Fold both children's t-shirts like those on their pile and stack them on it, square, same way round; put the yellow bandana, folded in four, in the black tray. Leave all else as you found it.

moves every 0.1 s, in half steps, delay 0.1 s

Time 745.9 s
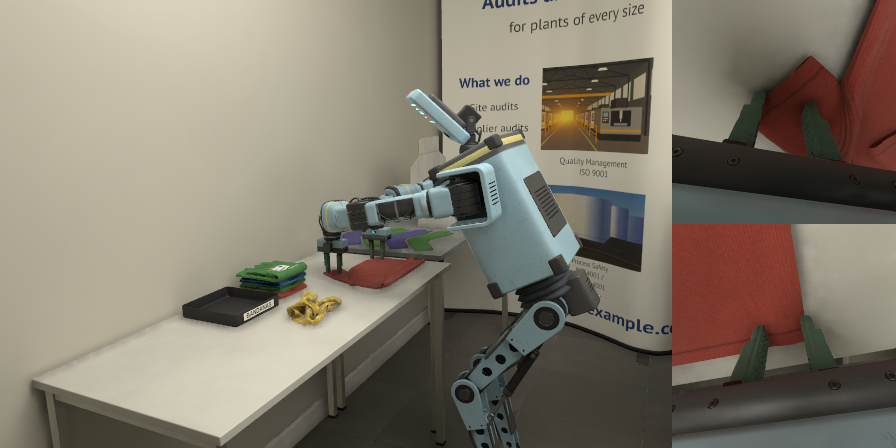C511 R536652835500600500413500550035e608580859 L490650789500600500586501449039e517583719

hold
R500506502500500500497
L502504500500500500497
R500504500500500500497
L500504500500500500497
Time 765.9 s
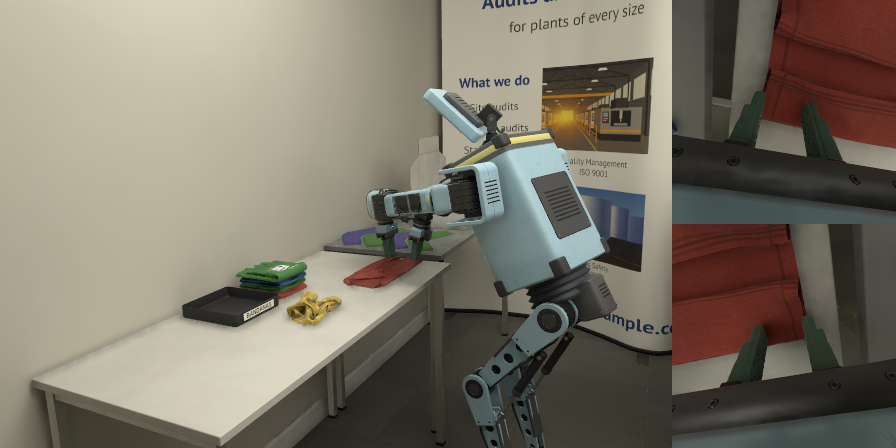C511 R572648813482598511551500586038e644587851 L547646826509599495450500414038e540583753

R498514500 L498514502
R498510500 L500512500
R500506500 L500506500500500500497
L498502500500500500509
hold
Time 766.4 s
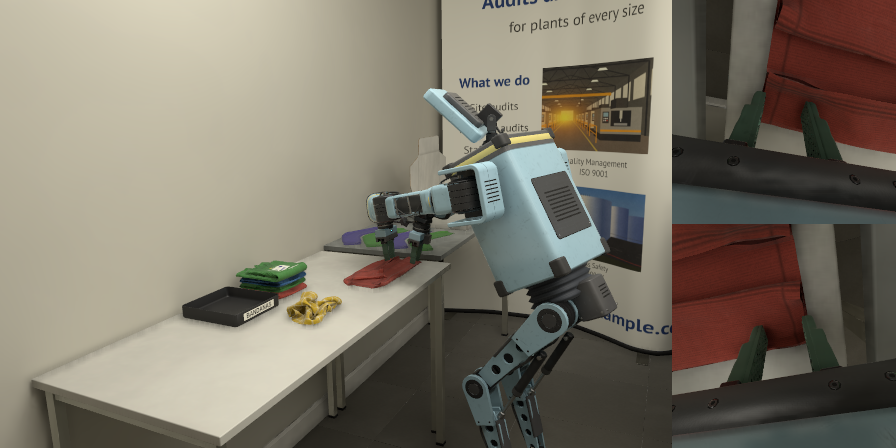C511 R571651813482598511551499586038e644588851 L547649827509599495450500414035e541584753

hold
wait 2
R500504500 L500504500
R500506500
L500504500
hold
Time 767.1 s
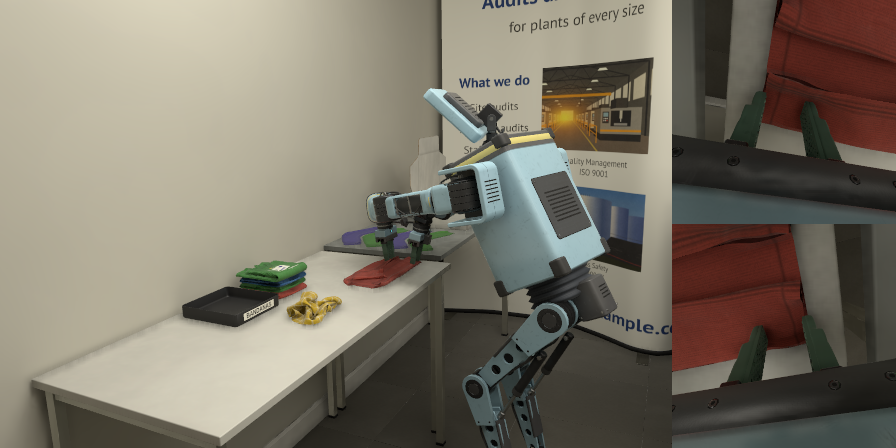C511 R571651813482598511551500586038e644588851 L547650827509599495450500414037e541585753

hold
L500506500
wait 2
R500504500498500500497 L500506500498500500497
hold
L500506500500500500497
R500504500500500500497 Le498496500
